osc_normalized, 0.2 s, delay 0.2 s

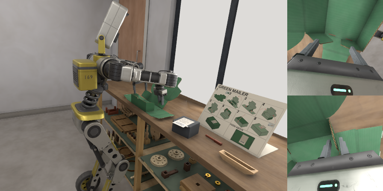R 481 -78 860, 19 0 -98, -1 -100 0, 26. L 436 160 896, 15 0 -99, -99 1 -15, 99. Base. Camera -355 -1137 1330, 51 81 -30, 85 -52 6

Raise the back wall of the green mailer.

[0.001, 0.000, 0.007, 0.003, 0.207, 0.001, 0.53, 0.000, 0.000, 0.000, 0.000, 0.000, 0.000, -0.80, 0.000, 0.000, 0.000]
